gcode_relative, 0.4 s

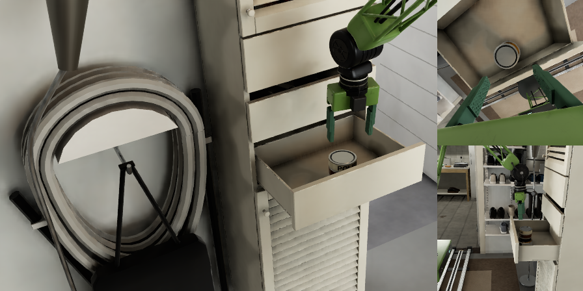R 634 37 186, 9 -2 -100, -25 -97 0, 88. Camera -293 726 869, 80 -30 -52, -40 -91 -11

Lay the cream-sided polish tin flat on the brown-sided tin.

G91 G1 X-40.6 Y-0.1 Z28.8
